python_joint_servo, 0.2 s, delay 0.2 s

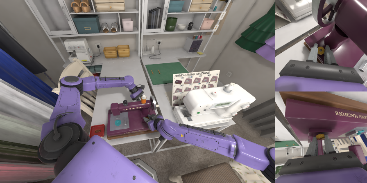R joints 84 19 70 114 23 45 -134, 404 138 125, 32 65 -69, -90 43 -1, 25. L joints 85 63 73 92 -25 -70 110, 493 215 125, -9 -70 -71, -99 13 0, 25. Torso joints 763. Base. Camera 119 42 718, 58 35 -74, 52 -85 0
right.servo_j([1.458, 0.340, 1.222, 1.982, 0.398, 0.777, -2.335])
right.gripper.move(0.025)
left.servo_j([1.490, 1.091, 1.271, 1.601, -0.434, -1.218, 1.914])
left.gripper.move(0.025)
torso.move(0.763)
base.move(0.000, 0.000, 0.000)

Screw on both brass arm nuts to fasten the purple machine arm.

right.servo_j([1.408, -0.066, 1.229, 1.855, -0.079, 1.863, -1.833])
right.gripper.move(0.000)
left.servo_j([1.468, 0.627, 1.279, 1.057, -0.124, -2.108, 1.624])
left.gripper.move(0.000)
torso.move(0.765)
base.move(0.000, 0.000, 0.001)
